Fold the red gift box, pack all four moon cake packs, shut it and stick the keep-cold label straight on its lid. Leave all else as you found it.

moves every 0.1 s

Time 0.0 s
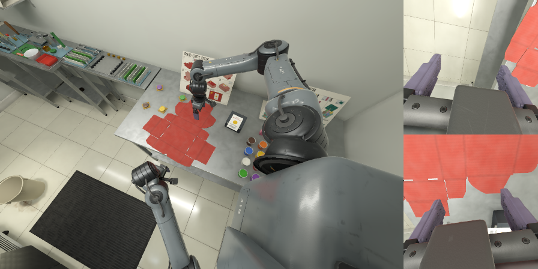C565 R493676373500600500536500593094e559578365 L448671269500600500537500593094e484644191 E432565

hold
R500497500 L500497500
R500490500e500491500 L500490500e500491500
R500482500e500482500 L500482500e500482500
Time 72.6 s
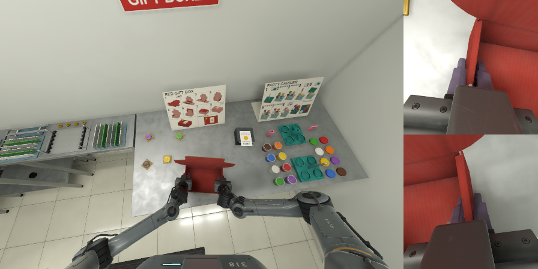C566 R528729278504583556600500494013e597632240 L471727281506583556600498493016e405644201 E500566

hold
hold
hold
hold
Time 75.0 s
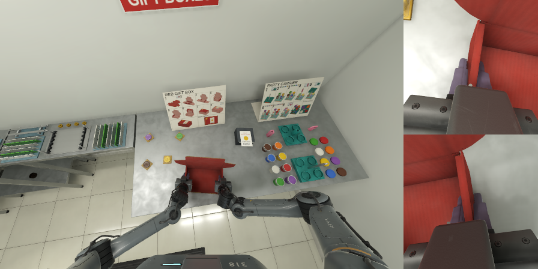C566 R528729277504582556600499493013e597632240 L471728282505577563600499494014e407644201 E500566

hold
L501515496
R501503500501500500522 L501514496501501500521
L501511496495501500500
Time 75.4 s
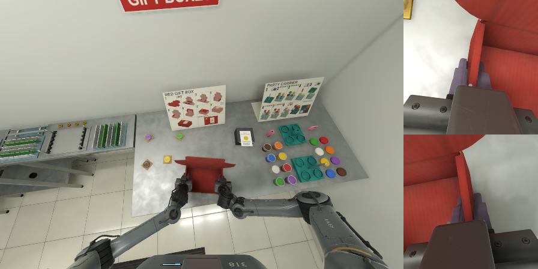C566 R528729277504583556600499493013e597632240 L471728282505579561600499494015e406644201 E500566

R501501500 L501505496494501500500
R500496498 L501499496
R500485495 L501487495e492496499
R499472492 L500473492
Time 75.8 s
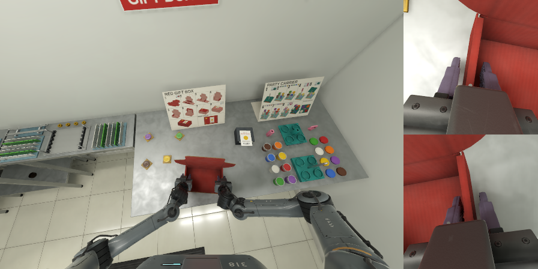C566 R528725276504582557600500493035e597631241 L471726279505583556600499493035e404643201 E500566

R499465492 L498465492
R499463492e502485521 L499463491
R504466494502493501515e510479521 L494469496502508499500e470485503
R512471498505480504500e534472502 L485481504504520496500e446470509
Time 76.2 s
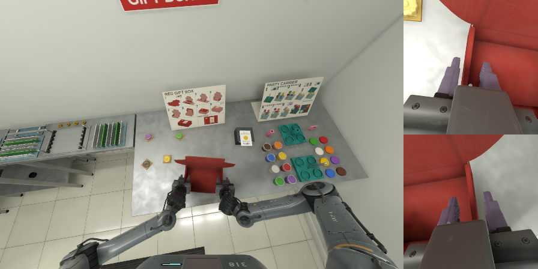C566 R528710273501582558600500498049e601624249 L470711276509582557599498488035e395639200 E500566

R518474499507471505500e555466478 L478490507506529494540e438460513
R520474498507468506500e561458466 L479492504505533493500
R520473499507467506500e556450467 L481492504505533492500
R519473500507467507500e545446473 L481491505505533492500
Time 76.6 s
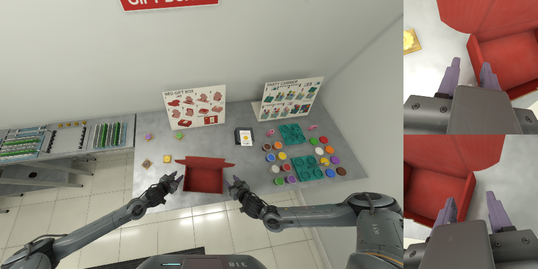C566 R536698272468574558590506543050e625606238 L461706279542574553583492445035e372622207 E500566

R518473499507467507500e536448473 L481491503505533493500
R517473500507467507500e528453474 L482490502505533493500
R515474505507466507500 L483490501504533493500
R512474514506467507500 L484489502505532493500
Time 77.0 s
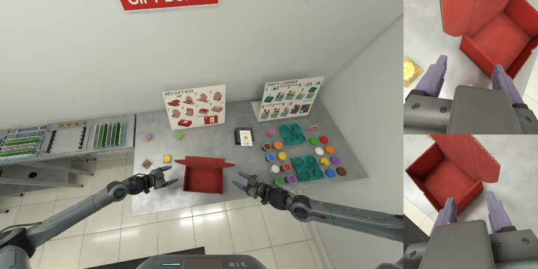C566 R544686273435564542558506581050e637586228 L454702279570565530546491412075e364610216 E500566

R507476520506467506500 L486488505505532493500
R502479524506467506500 L489488511505533493500
R498481527505472505500 L495489519505530494500
R495482529503481504500 L501491525504524495500
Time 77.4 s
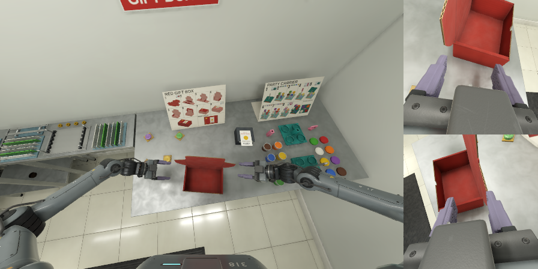C566 R545678281418555516520502598050e636581234 L450698283582557502505496400075e367609231 E500566

R488487525502490502500 L504493526502517496500
R479494519 L502494527
R473500512e488506522 L500495527
R470505505 L500496527
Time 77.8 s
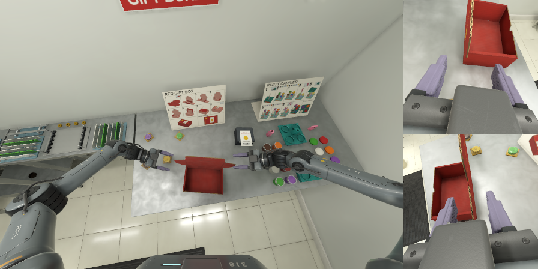C566 R537674291415553506506499600050e632583244 L451694296584553487485500401075e375610246 E500566

R467510503500500500460 L502496528
R462517502500500500460 L502496528
R462518501500500500460 L505497525
R468516500500500500460 L512497521
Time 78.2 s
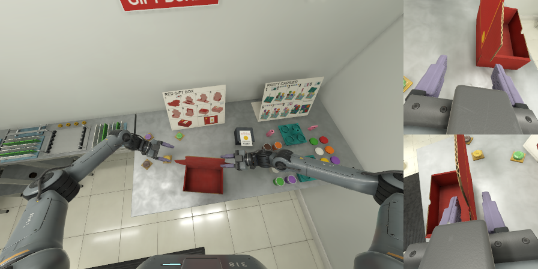C566 R521680292415553505506499600031e624591253 L452693308584553487485500401075e383610255 E500566

R480511499500501500470 L521498513
R492505499 L526499504
L521500499
R501500500 L510501499
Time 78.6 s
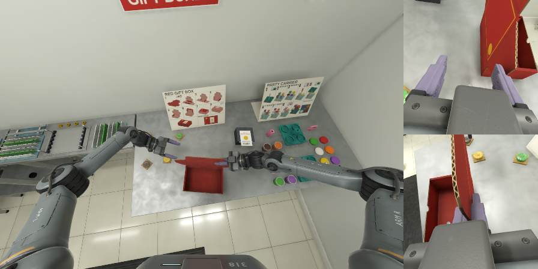C566 R515683292415553506507500600007e621594255 L461692311584553487485499401075e387612258 E500566

L501500501
hold
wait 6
R499500500
hold
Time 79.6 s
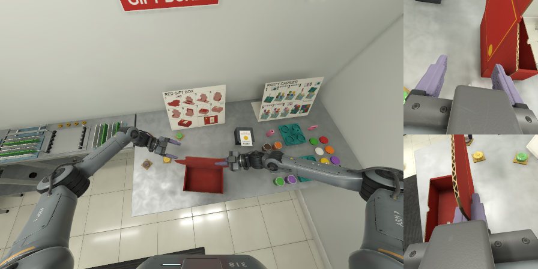C566 R515683292415553506507500600007e621594255 L462692311584553487485499401075e387612258 E500566

hold
hold
L501500492500501500500
L503500483
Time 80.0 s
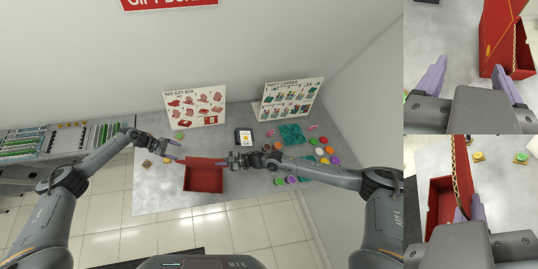C566 R515683292415553506507500600007e621594255 L462692308584553487485500401075e387612257 E500566

L503501476
L504500472
R500500501 L509500473
L515500475
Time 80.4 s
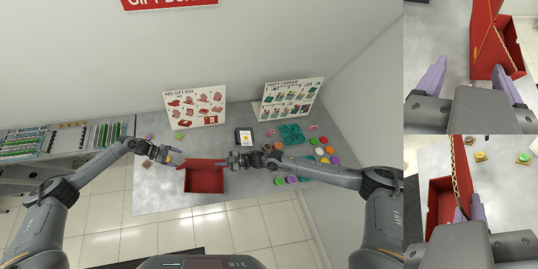C566 R515683291415553504505500600007e621594255 L465692298583554487485500401075e380613249 E500566

L521500480
L524500484
L526500490
L527500496
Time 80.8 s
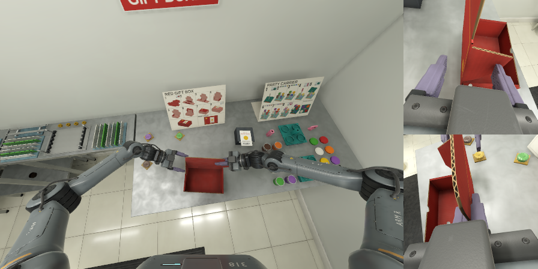C566 R515683292415553505506500600007e621594255 L475692292583553486484499401075e381616246 E500566

L526500503
L523500507500500500460
L517500510500500500460
L513500509500500500460
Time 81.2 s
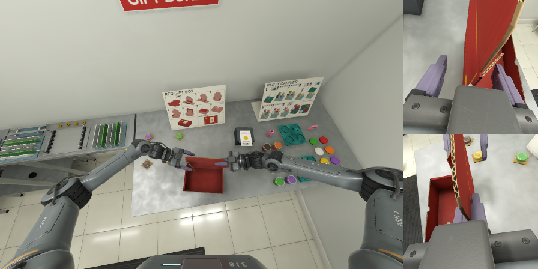C566 R515683292415553506507499600007e621594255 L484692295583553486484499401075e386619249 E500566

L509500504
L505500498500500500460
L503500496500500500460
L502500496500499500460
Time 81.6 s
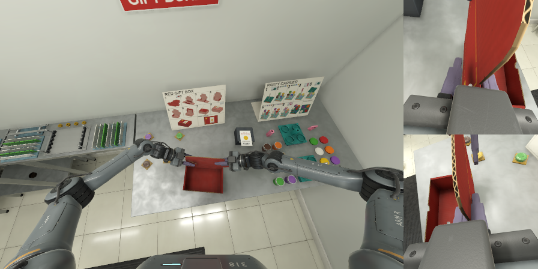C566 R515683292415553507507499600007e621594255 L486692294583553486483499401030e388620250 E500566

L502500496500499500470
L502500496
hold
L502500498
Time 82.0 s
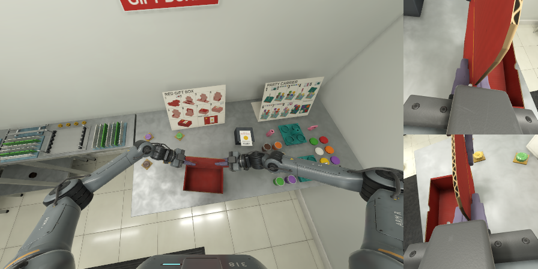C566 R515683292415553506507500600007e621594255 L486692293583553487485499401010e387620249 E500566

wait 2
R499500501500499500540
R499500501500499500540
R499500500500500500540
R499500500500500500540
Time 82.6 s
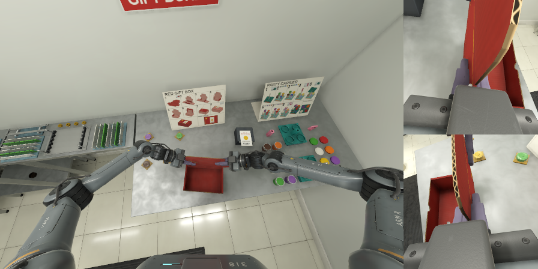C566 R515683292415553506507500600014e621594255 L486692293584553487485499401010e387620249 E500566

R499501501500500499540
R500500501500500499540
R500500500500500500533
hold
